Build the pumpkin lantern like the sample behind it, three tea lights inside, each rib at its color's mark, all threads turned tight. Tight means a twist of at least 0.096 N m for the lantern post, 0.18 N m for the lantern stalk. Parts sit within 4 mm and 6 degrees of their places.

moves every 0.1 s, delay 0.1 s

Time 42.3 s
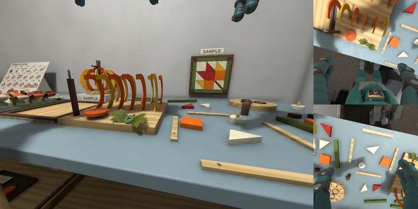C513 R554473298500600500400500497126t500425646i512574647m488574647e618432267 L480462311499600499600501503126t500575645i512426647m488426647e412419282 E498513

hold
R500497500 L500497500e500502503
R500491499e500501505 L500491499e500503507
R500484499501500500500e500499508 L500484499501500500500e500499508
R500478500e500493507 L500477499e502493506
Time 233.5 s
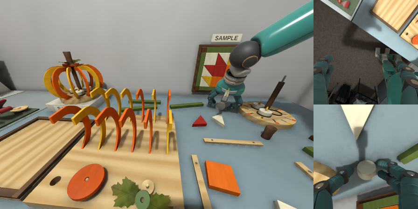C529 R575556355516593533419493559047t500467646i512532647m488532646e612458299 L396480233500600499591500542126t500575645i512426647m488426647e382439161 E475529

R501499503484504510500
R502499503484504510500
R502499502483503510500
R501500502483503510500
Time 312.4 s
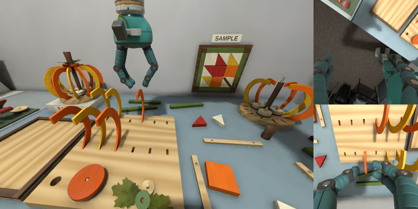C529 R484518325500600505400500508024t500479646i512520647m488520647e557448316 L393477232500600499590500543126t500575645i512426647m488426647e380436160 E475529

hold
R500506500t500505500i500496500m500496500
R500513500500501500500t500506500i500495500m500495500
R500515500t500506500i500495500m500495500
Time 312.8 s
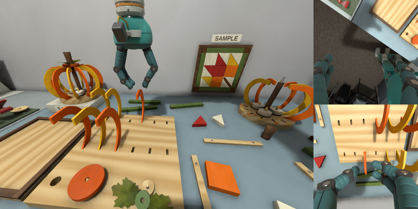C529 R484520325500600505400499508021t500481646i512519647m488519647e557449316 L393477232500600500590500543126t500575645i512426647m488426647e380436160 E475529

R500512500500500500500t500506500i500495500m500495500
R500507500t500506500i500495500m500495500
Rt500506500i500495500m500495500
Rt500506500i500495500m500495500
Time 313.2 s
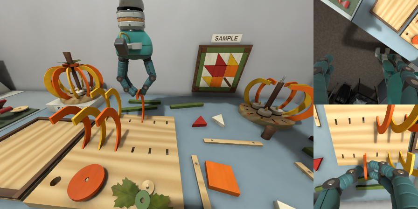C529 R484524325500600505400500509007t500488646i512513647m488513647e557451317 L393477232500600499590500543126t500575645i512426647m488426647e380436160 E475529

Rt500506500i500495500m500495500
Rt500501500i500497500m500497500
Rt500507497i500495498m500495498
R500496500t500513493i500491495m500491495
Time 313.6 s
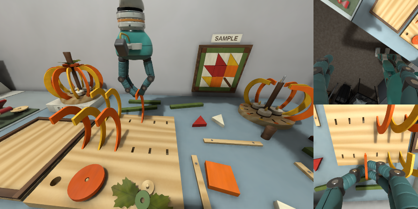C529 R484524325500600505400499509002t500491647i512510647m488510647e557451317 L393477232500600500590500543126t500575645i512426647m488426647e380436160 E475529

R500490500t500518490i500487494m500487494
R500484500i500488494m500488494
R500483500i500487494m500487494
R500489500
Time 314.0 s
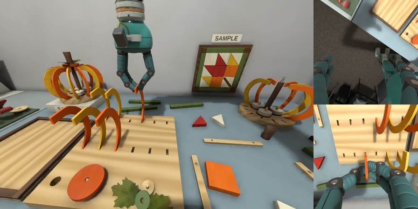C529 R484518325500600505400499508000t500493645i512509646m488509646e557449316 L393477232500600499590500543126t500575645i512426647m488426647e380436160 E475529

hold
hold
R508489502500499500500
R518478505500496500500
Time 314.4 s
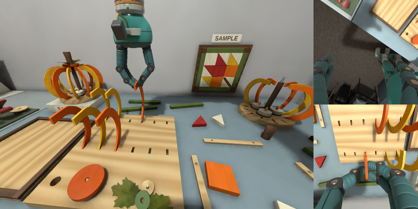C529 R486516325500600505400500508000t500493645i512509646m488509646e559447316 L393478232500600499590500543126t500575645i512426647m488426647e380437160 E475529

R536477510500493501500e537486495
R551484513500490501500e551489492
R560489515500488500500e557494488
R563493517500487500500e558497483
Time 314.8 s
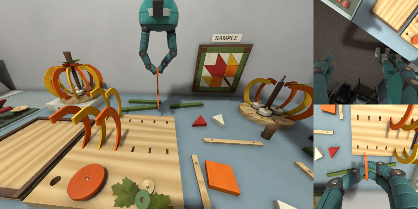C529 R509511330498600505400498494000t500493645i512509646m488509646e582445312 L396480233500600499591500542126t500575645i512426647m488426647e382439161 E475529

R564496517500487500500e557498478
R564499516500487500500
R564500516499487500500
R563500517499488500500
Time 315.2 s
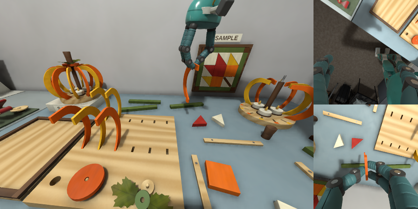C529 R533507337496600505403497474000t500493645i512509646m488509646e602443302 L393477232500600500590500543126t500575645i512426647m488426647e380436160 E475529

R564499518500487501500
R564500517500487501500
R565500517500487500500
R564501517500487500500
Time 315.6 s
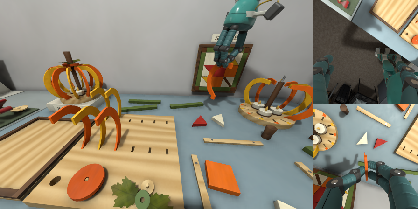C529 R561507344493600504410496457000t500493645i512509646m488509646e617443289 L393477232500600500590500543126t500575645i512426647m488426647e380436160 E475529

R563503517500487500500
R562506516500487500500
R560512515500487500500
R554517512500489500500
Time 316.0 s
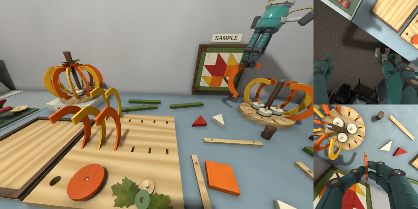C529 R588509351492600502420495441000t500493645i512509646m488509646e622443283 L393477232500600500590500543126t500575645i512426647m488426647e380436160 E475529

R541519507500492500500
R525519502500495500500
R511512500
R503504500
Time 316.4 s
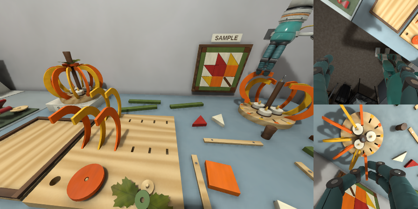C529 R601517353491600501425494434000t500493645i512509646m488509646e623444282 L393477232500600499590500543126t500575645i512426647m488426647e380436160 E475529

R500500500501500499500
hold
hold
R499504499
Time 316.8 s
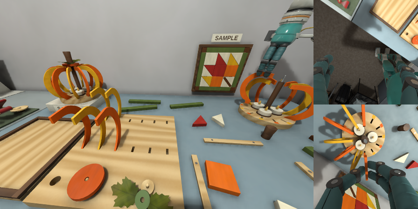C529 R601517353492600502425495434000t500493645i512509646m488509646e623444282 L393477232500600499590500543126t500575645i512426647m488426647e380436160 E475529

R500509499500500501500
R500510499
R500508499
R500505500
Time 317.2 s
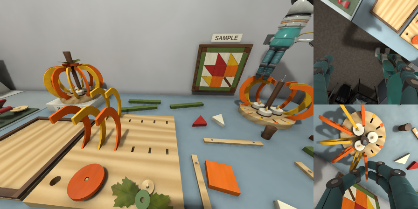C529 R601520353491600502425494434000t500493645i512509646m488509646e623445282 L393477232500600499590500543126t500575645i512426647m488426647e380436160 E475529

R500502500
hold
hold
R500504500
R500507500
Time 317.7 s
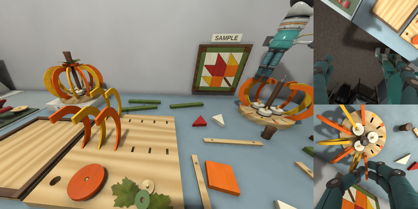C529 R601521353491600502425495434000t500493645i512509646m488509646e623445282 L393477232500600499590500543126t500575645i512426647m488426647e380436160 E475529

R500508500
R500506500
R500503500
hold
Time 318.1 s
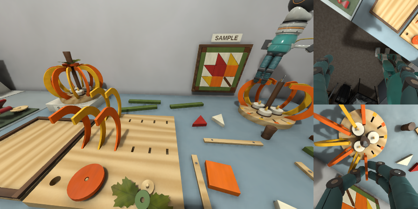C529 R601523353491600502425495434000t500493645i512509646m488509646e623445282 L393477232500600500590500543126t500575645i512426647m488426647e380436160 E475529

hold
Rt500515493
R500501500t500507497i500494498m500494498
R500500500t500499500i500500501m500501500
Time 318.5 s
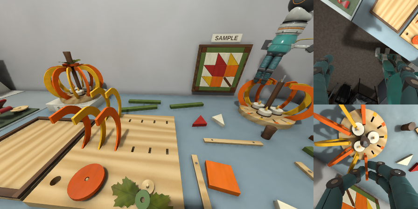C529 R604526353491600502424495435000t500493645i512509646m488509646e626448282 L396480232500600499591500542126t500575645i512426647m488426647e382439161 E475529

R499499499t500498500i500502500m500502500
R497496498t500498500i500503500m500503500
R492486497500501500500t500497499i500504499m500504499
R484477494500503500500t500490500i500508500m500508500
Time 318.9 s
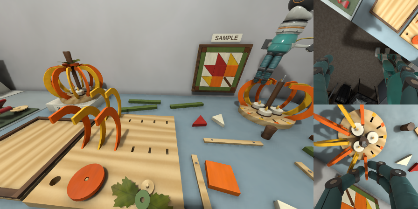C529 R602525353491600502425494434005t500490646i512512647m488512647e627447283 L397480231500600499590500544126t500575645i512426647m488426647e384439159 E475529

R467479487500505500500t500489500i500508500
R450486480500508500500
R441493477500510499500m500503500
R438497476500510499500t500499500
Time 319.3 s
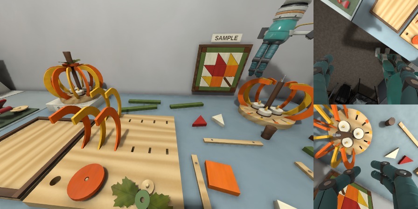C529 R586517345492600503419495442023t500479646i512519647m488519647e626446281 L396480232500600499591500542126t500575645i512426647m488426647e382439161 E475529

R437499475500510500500
R437498475500511500500
R438497475499511500500e479503526
R438497475499510500500
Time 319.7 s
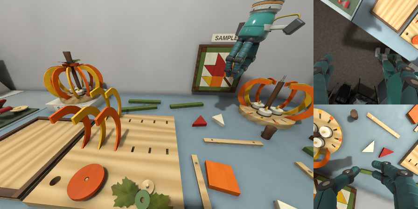C529 R556514335494600504411497455024t500479646i512520647m488520646e617445290 L393477232500600499590500543126t500575645i512426647m488426647e380436160 E475529

R437498475500510500500
R438500475500511500500
R437499475500511500500
R438499476500511500500e448503532
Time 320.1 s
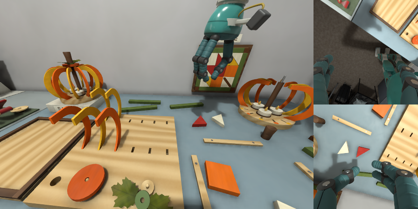C529 R529513324495600505405497469024t500479646i512520647m488520646e601448304 L393477232500600499590500543126t500575645i512426647m488426647e380436160 E475529

R437499475500511500500e442501529
R438499476500510499500e439502524
R438499476500510500500e436502518
R438500475499511500500e434502512
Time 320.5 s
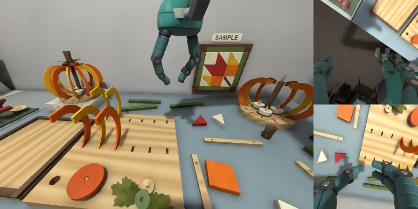C529 R505514313498600506402499483024t500479646i512520647m488520646e576450315 L397479230500600500590500544126t500575645i512426647m488426647e384439159 E475529

R438501475499511500500e432502506
R438499475500510500500e433500499
R441502476500509500500e436502493
R445504478500509500500e442504489
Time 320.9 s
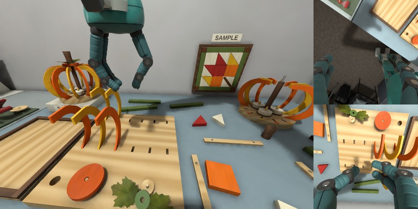C529 R478515302499600505400500499024t500479646i512520647m488520646e547451315 L397479230500600499590500544126t500575645i512426647m488426647e384439159 E475529

R460511484500506500500e458507491
R477517490500504500500
R490512496
hold
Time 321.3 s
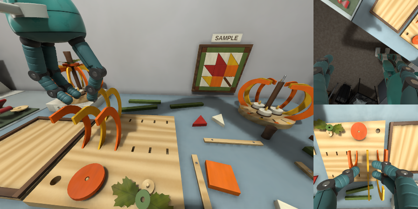C529 R462520297501600505400501509024t500479646i512520647m488520646e532455311 L394480232500600499591500542126t500575645i512426647m488426647e381439161 E475529

hold
hold
R500507500t500505500i500496500m500496500
R500514500i500495500m500495500
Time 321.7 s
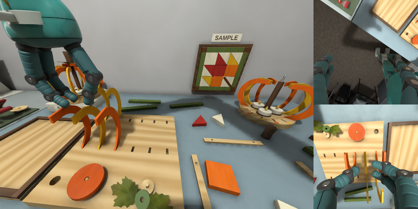C529 R461520296500600505400500509024t500479646i512520647m488520646e532455311 L394480232500600500591500542126t500575645i512426647m488426647e380439161 E475529

R500516500t500505500i500495500
R500513500t500505500i500495500m500495500
R500507500t500505500i500495500m500495500
Rt500505500i500495500m500495500
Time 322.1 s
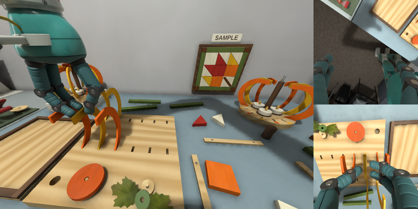C529 R463526296500600505400500508012t500485646i512514647m488514647e533458312 L397479230500600499590500544126t500575645i512426647m488426647e384439159 E475529

Rt500505500i500495500m500495500
Rt500505500i500495500m500495500
Rt500505500i500495500m500495500
R500499500t500503499i500498499m500498499
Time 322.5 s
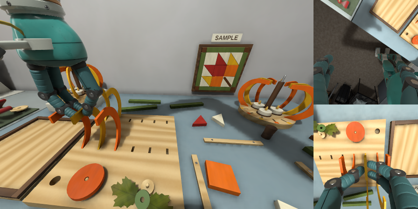C529 R463526296500600505400500508002t500490646i512510647m488510647e533458312 L397479231500600499590500544126t500575645i512426647m488426647e384439159 E475529

R500495500t500509496i500493497m500494497
R500490500t500515491i500489494m500489494
R500485500t500516491i500487494m500487494
R500484500t500516491i500487494
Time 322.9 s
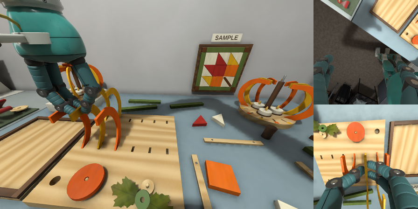C529 R463523296500600505400500508000t500492645i512509646m488509646e533456312 L397479231500600499590500544126t500575645i512426647m488426647e384439159 E475529

R500489500t500516492
hold
hold
hold
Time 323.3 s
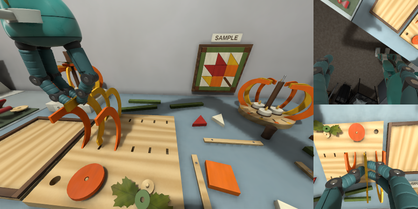C529 R461520296500600505400500509000t500492645i512509646m488509646e533455311 L394480232500600499591500542126t500575645i512426647m488426647e380439161 E475529

R501486504500499500500
R503471509500497500500
R508459518500495501500e515477500
R515454526500492501500
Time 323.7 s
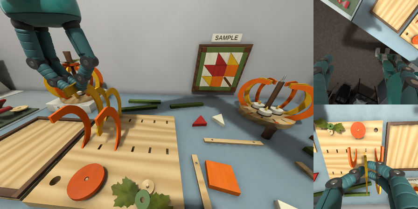C529 R464509300499600505400499503000t500492645i512509646m488509646e537449312 L397479230500600500590500544126t500575645i512426647m488426647e385439159 E475529

R526456532500488500500
R536465534500486500500
R548479532500484500500
R557494527500483500500e559499504
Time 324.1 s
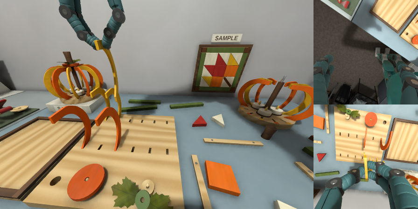C529 R479494315497600505401498484000t500492645i512509646m488509646e555444314 L396480233500600499591500542126t500575645i512426647m488426647e382439161 E475529

R560505522500483500500
R562510519500483500500
R562512518499484500500
R562511517499484500500
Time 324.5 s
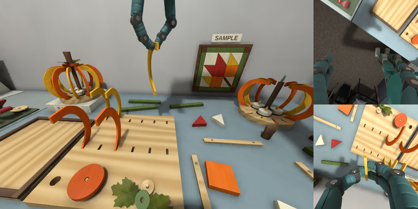C529 R503495323495600504409497460000t500492645i512509646m488509646e579444313 L393477232500600500590500543126t500575645i512426647m488426647e380436160 E475529

R562510517500484500500
R562508517500484500500e555499474
R562507517499484500500
R563507517499483500500
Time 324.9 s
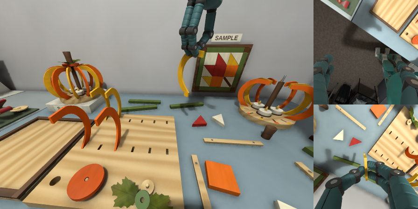C529 R531498331494600502421496439000t500492645i512509646m488509646e603445302 L393477232500600500590500543126t500575645i512426647m488426647e380436160 E475529

R562508517500483500500
R562509517500484500500
R563510517500484500500
R562512516499484500500
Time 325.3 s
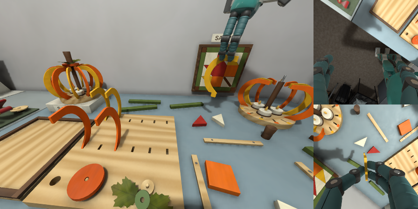C529 R560505338493600500439496421000t500492645i512509646m488509646e621447290 L397480230500600500590500544126t500575645i512426647m488426647e384439159 E475529

R562514516499484500500
R560515516500484500500
R558518515500485500500
R552520513500486499500
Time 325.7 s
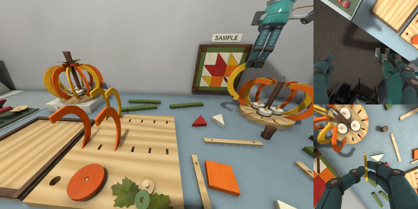C529 R587512345492600497458494409000t500492645i512509646m488509646e626446282 L397480230500600500590500544126t500575645i512426647m488426647e384439159 E475529

R539520509500490499500
R525519504500494500500
R512512501
hold
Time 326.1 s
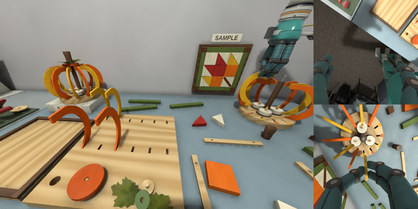C529 R599519348492600496468494405000t500492645i512509646m488509646e627447281 L397480231500600499590500544126t500575645i512426647m488426647e384439159 E475529

hold
hold
hold
hold
R501504500
